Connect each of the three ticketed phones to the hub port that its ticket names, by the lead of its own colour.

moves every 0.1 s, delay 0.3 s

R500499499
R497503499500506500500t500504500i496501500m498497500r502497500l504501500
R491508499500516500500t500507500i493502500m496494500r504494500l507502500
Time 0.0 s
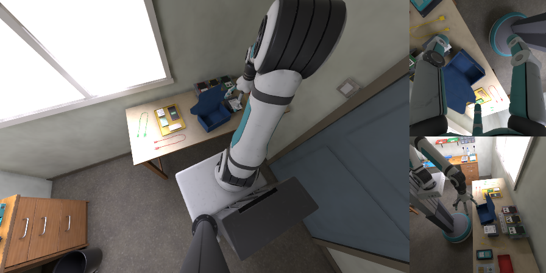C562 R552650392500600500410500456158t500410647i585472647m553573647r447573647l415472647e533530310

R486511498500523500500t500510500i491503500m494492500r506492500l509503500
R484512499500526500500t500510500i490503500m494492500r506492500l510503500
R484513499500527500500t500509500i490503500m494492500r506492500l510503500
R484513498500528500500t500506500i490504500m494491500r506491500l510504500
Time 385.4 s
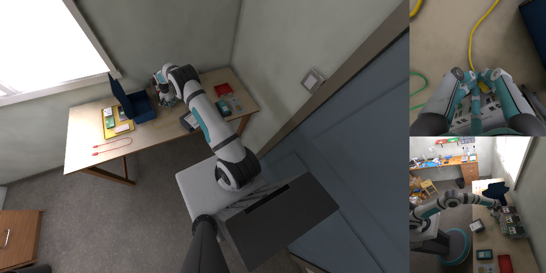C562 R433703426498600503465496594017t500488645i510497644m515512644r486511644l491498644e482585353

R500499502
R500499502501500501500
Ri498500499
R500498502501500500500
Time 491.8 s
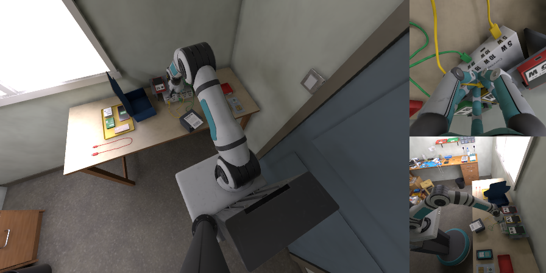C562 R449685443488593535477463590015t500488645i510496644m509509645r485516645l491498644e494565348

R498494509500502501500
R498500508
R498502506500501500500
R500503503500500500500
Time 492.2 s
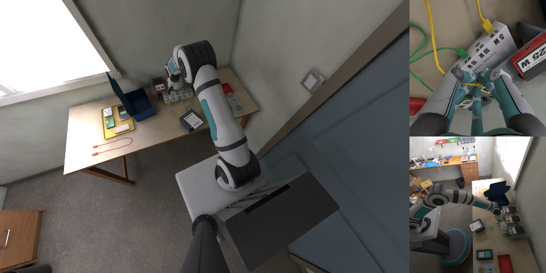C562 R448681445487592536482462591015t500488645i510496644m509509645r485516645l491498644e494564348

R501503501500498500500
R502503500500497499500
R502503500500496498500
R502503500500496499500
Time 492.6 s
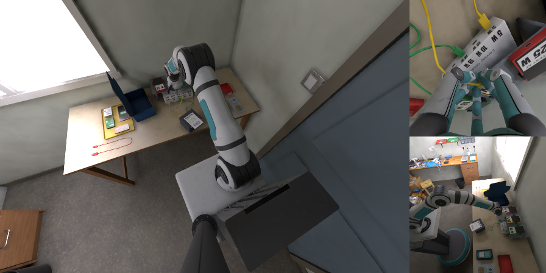C562 R447682447487592536482462591015t500488645i510496644m509509645r485516645l490497644e494567349

R502503499500496500500
R501502499500497500500
hold
hold
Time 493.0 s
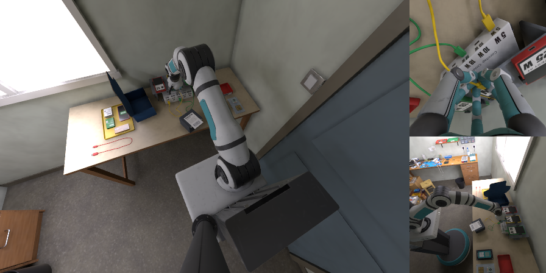C562 R447684447487593535477462590015t500488645i510496644m509509645r485515645l490497644e494568350

hold
hold
hold
hold
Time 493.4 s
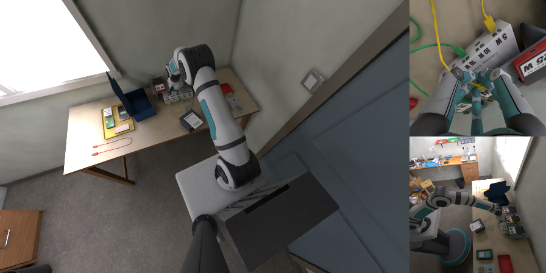C562 R447684447486593535475462589015t500488645i510496644m509509645r485515645l491498644e494568350

R502498498500501500500
R502496496500501499500
R503497492501502498500
R504499489501503498500m494496497r506497498l504500498
R503503490501504498500
R502506494501505498500t500503499
R501507498501505498500
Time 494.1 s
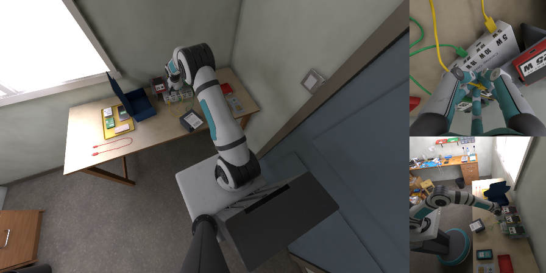C562 R448683445489593536476462590015t500488645i510496644m509509645r485515645l491498644e493566348

R500505500500503498500
R500503501m494495496r507496497l504500498
hold
hold
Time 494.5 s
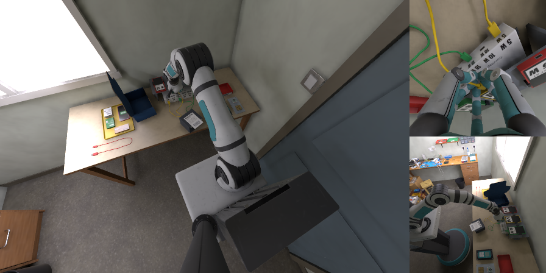C562 R448686443494592538481462590014t500489645i510496644m509509645r485515645l491498644e491567348

Rt500503498
Rl504500498
hold
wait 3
R501499500502501502500
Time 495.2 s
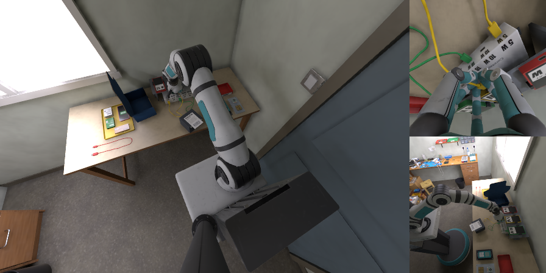C562 R448687444495593537481462591014t500489645i510496644m509508645r485515645l491499643e491568348

R502499500503501504500
R502499500503501505500
R502499501503501505500
R502499501503501505500
R502499500503501504500
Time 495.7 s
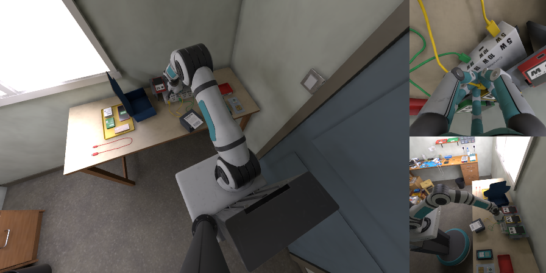C562 R448687444491591540484459590014t500489645i510496644m509508645r485515645l491499643e492566348

hold
R501499500501500501500
hold
R501499499
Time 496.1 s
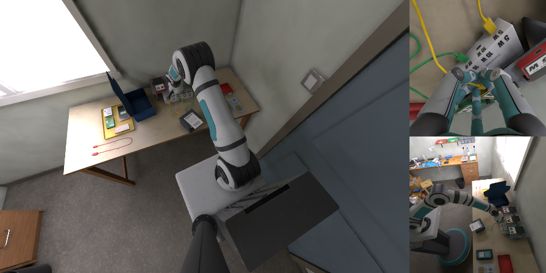C562 R448687444487589544487454588014t500489645i510496644m509508645r485515645l492499643e493565348

hold
hold
R501499500
R501499501
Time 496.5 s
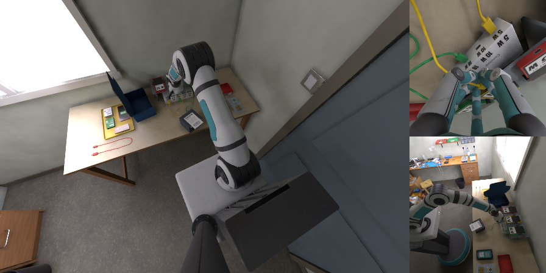C562 R448687444487589544487454588014t500489645i510496644m509508645r485514645l492499643e493565348

hold
R501499501
R500499502
hold
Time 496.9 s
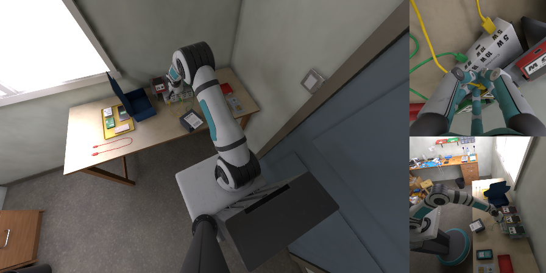C562 R448687445487589544487454588013t500489645i510496644m509508645r485514645l491499643e493565348

hold
hold
hold
R501499501t500504498i494503497m493495496r507497497l505501497
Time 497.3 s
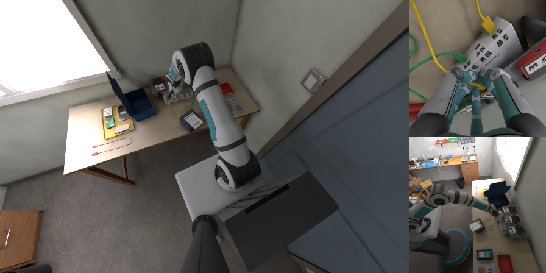C562 R448687445487589544487454588013t500488645i510496644m509508645r485514645l492498644e493566348

R500499502
hold
R500499502
R500498503
R500498503
hold
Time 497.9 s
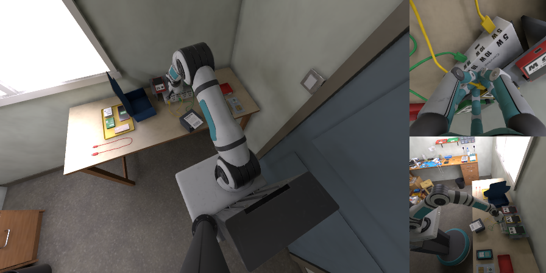C562 R447687445487589544487454588013t500488645i510496644m509507645r485513644l492498644e493566348

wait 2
R500498503t500506497i492504495m492494495r509496497l508502496
R499498504t500507496m491494494r509496496l508502495
R499498504i491505494r509496496
R499498504l508503495
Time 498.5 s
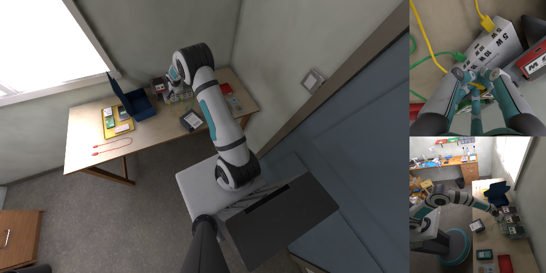C562 R447687446487589544487454588012t500488645i510495644m509507644r485512644l492498644e493567349

R499498505
hold
hold
hold
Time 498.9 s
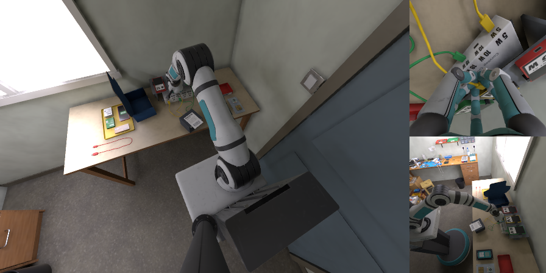C562 R447687447487589544487455588011t500488645i509495644m509506644r485510643l492497644e492567349

hold
R500497502501499498500t500506497i493504496m493495496r509499498l506503496
R500498502502499496500i494504496m493496496r508500498
R499498501502500494500t500505497m494496496r508500498l505502497
